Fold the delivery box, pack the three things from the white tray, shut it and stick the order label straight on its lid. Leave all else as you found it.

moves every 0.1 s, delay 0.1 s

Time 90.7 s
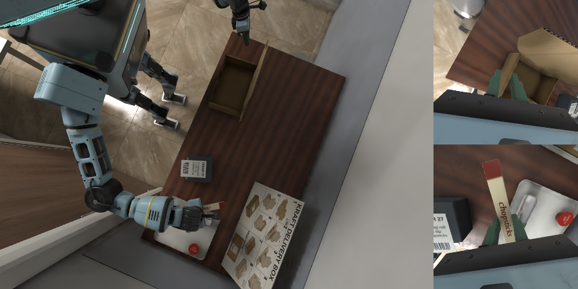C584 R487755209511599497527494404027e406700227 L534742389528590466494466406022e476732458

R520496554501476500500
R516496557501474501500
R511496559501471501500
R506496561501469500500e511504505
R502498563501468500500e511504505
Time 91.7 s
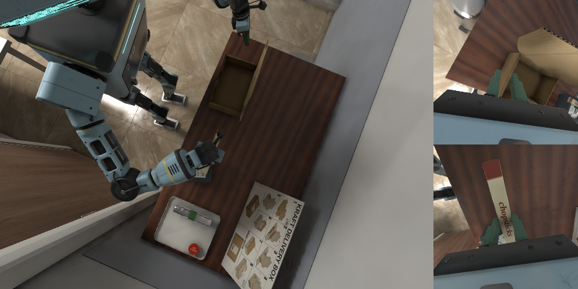C584 R498752273507599508594496467027e425709237 L534742389528590466494466406022e476732458

R518500560
R520500558
R520500559
R519500559
R519499559
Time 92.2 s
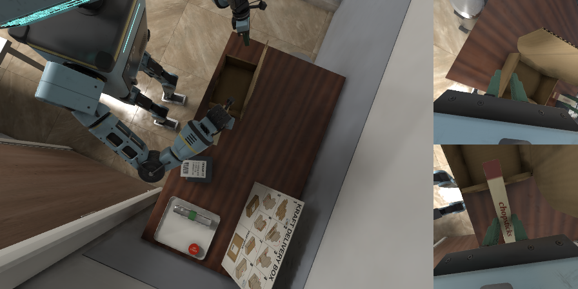C584 R508752306506599509595497468027e445714255 L534742389528590466494466406022e476732458

R519500559
R518500556
R517500553
R516500548
R514503543
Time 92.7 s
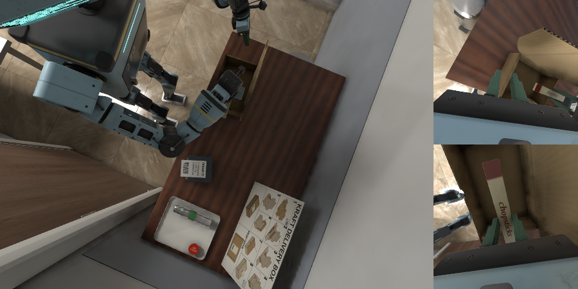C584 R518752335506599509595497468027e460714279 L534742389528590466494466406022e476732458

R511509534
R508517525
R505532514
R502544506
R500543502e493512504
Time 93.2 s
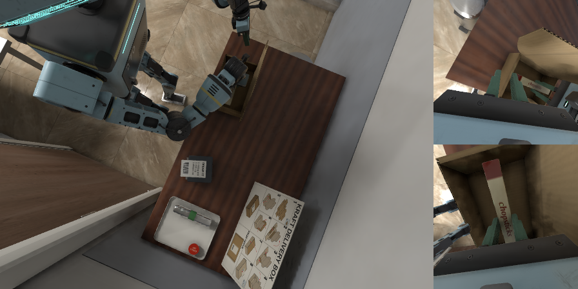C584 R522765347506599509595497468027e462717291 L534742389528590466494466406022e476732458

R500535501
R500524499
R499517499
R500509499
hold
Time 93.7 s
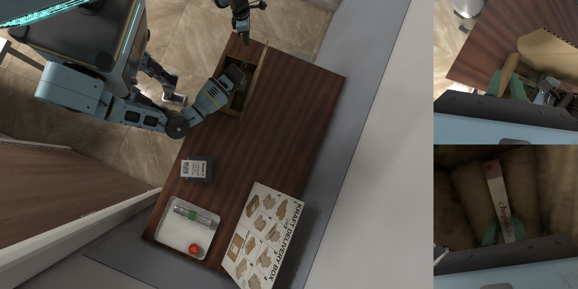C584 R522778347507599509595496468027e460720292 L534742389528590466494466406022e476732458

hold
R500500500500500500511
hold
hold
hold
R500497500
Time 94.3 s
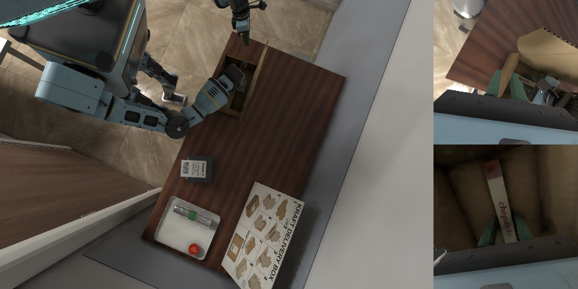C584 R522778347507599509595496468038e460720292 L534742389528590466494466406022e476732458

R499482499
R499464497
R499453494
R497452490
R494466481
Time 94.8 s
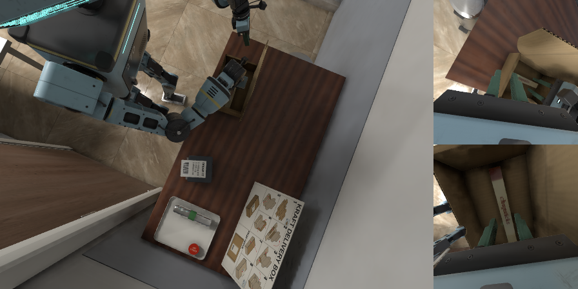C584 R521759344507599509595496468038e462715287 L534742389528590466494466406022e476732458

R491481472
R487491457
R482493446
R480495441
R480497440
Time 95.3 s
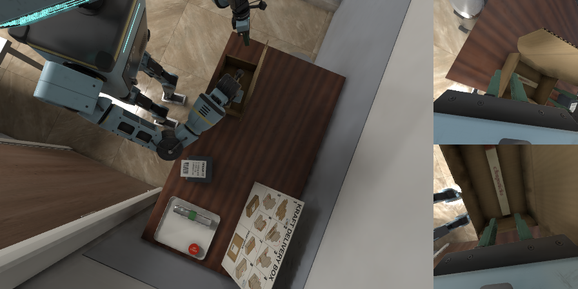C584 R513753320507599509595496468038e453715266 L534742389528590466494466406022e476732458

R481498440
R481498440
R483498439500503500500e466490461
R487499438500508500500e467488465
R493499437499516500500
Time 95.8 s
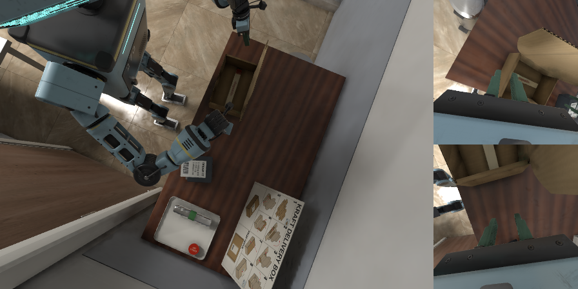C584 R503751287508599509593496463038e434712244 L534742389528590466494466406022e476732458

R498500437499523501500
R502500436499529501500
R504500436499532500500
R501500437499533499500
R497500438499533500500
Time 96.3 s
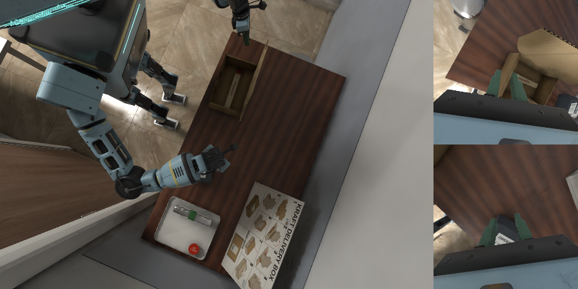C584 R503751253511599502561495421038e423707235 L534742389528590466494466406022e476732458

R490501441499529500500
R485502444499526500500
R481503447499524500500
R479505449499523500500
R477507451499523500500
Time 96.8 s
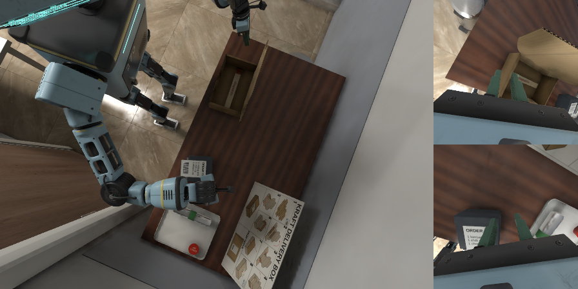C584 R495752222510599496515494401038e413704230 L534742389528590466494466406022e476732458

R474508453499523499500e478491491
R472509455499523499500
R469510457499522500500
R469511462499521500500
R471510467499519500500
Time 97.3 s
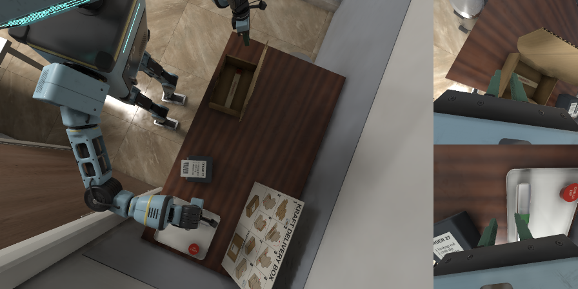C584 R479758199508599491473493404038e401700227 L534742389528590466494466406022e476732458

R479507478500512500500
R489504490500506500500
hold
R500500499
hold
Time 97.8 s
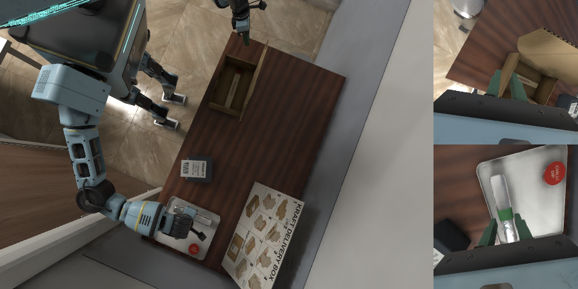C584 R473760192507599489461493408038e398699226 L534742389528590466494466406022e476732458

hold
R500512500500498500520
R500524499500497500500
R500528499
R500524499
R500522500
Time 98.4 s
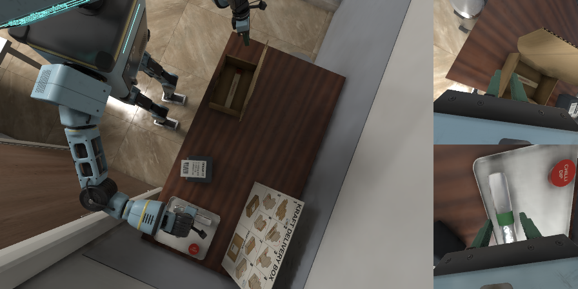C584 R473769192507599490464493407058e400703228 L534742389528590466494466406022e476732458

R499519500
R500511500
hold
hold
hold
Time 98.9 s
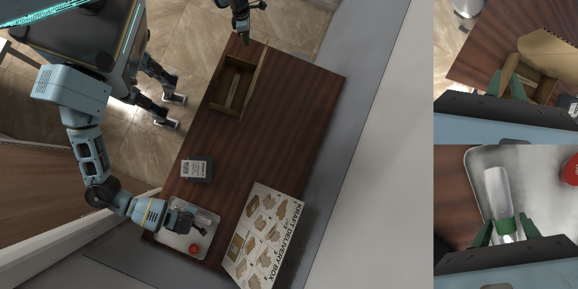C584 R473775192507599490464493407058e400706229 L534742389528590466494466406022e476732458

hold
R500500500500500500496
hold
R500500500500500500496
R500500500500500500496
R500500500500500500496
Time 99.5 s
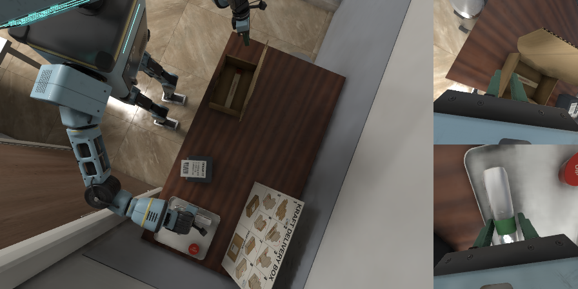C584 R473775192507599490464493407050e400706229 L534742389528590466494466406022e476732458

R500500500500500500496
R500500500500500500496
R500500500500500500496
R500500500500500500496
R500500500500500500496
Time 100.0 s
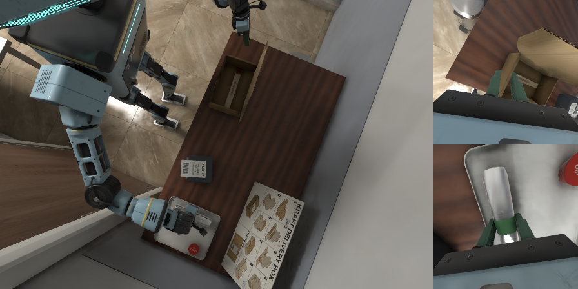C584 R473775192507599490464493407040e400706229 L534742389528590466494466406022e476732458

R500500500500500500496
hold
R500500500500500500496
R500500500500500500496
R500497500500500500505
R500482500
R500466500
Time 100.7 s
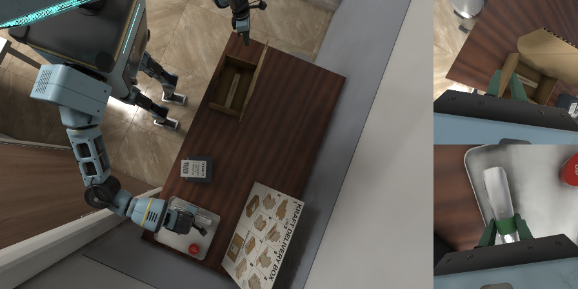C584 R473773192507599490464493407038e400704228 L534743388528590466494466406022e476732458

R500457500
R500460500
R500474500
hold
hold
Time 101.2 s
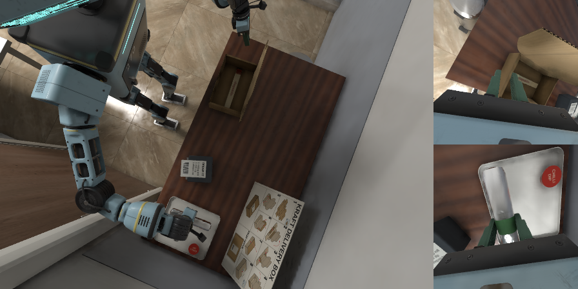C584 R473757192507599490464493407038e398698226 L534742389528590466494466406022e476732458

hold
R514496517500488500500
R528492536501476500500e515503502
R532491546501471501500e518504503
R527491547501471501500e517505504
R523493549502472500500e515506505
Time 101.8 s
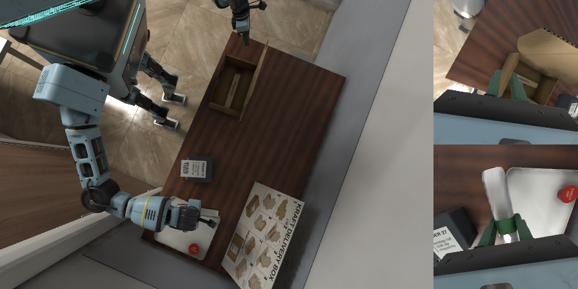C584 R484754207509599493497494400038e404701227 L534743389528590466494466406022e476732458

R520493551502472500500e515505505
R518494553502471501500
R516494555501470500500
R508495555501469500500
R499496555502468501500
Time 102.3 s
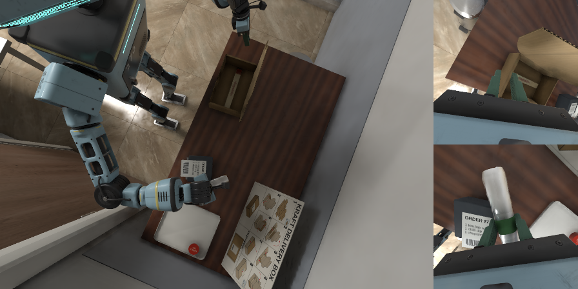C584 R494751235510600501550496413038e412704230 L534743389528590466494466406022e476732458

R492496555502467501500
R489497555502467501500
R489497559502469501500
R492497561502474500500
R501498562501482500500
